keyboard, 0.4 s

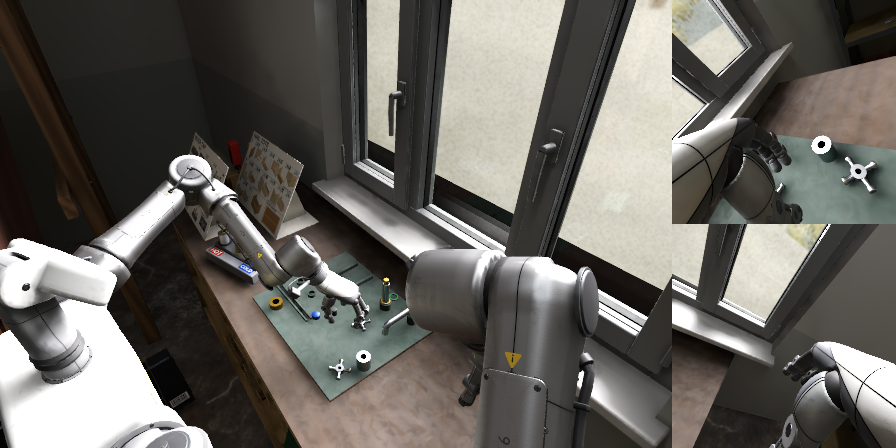R 195 467 307, 0 100 1, 96 0 27, 104, tips 9 -10 133, 25 112 135, 7 113 135, -11 113 131. L -22 808 715, -1 100 0, -99 -1 11, 49, tips 13 -18 134, 26 -83 136, 7 -83 136, -11 -43 71. Base. Camera 1690, -3 57 82, 100 5 0

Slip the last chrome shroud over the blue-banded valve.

L> d45 f16 s47 e7
